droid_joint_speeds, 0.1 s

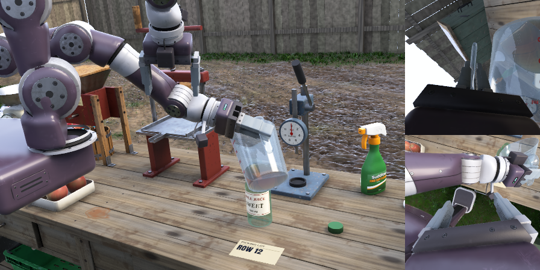R joints 42 -6 5 135 29 48 92, 294 -292 468, 26 25 -93, 46 -88 -11, 94. L joints -55 73 1 61 -36 -27 77, 434 -444 332, 30 -88 -37, 52 47 -71, 14. Torso joints 940. Camera -445 -890 678, 77 55 -32, 55 -83 -11

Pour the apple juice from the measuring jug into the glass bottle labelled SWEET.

[0.00, 0.00, 0.00, 0.00, 0.00, 0.00, 0.00, 0.00, 0.06, 0.31, -0.18, -0.33, -0.33, 0.04, 0.57, 1.00, 0.000]
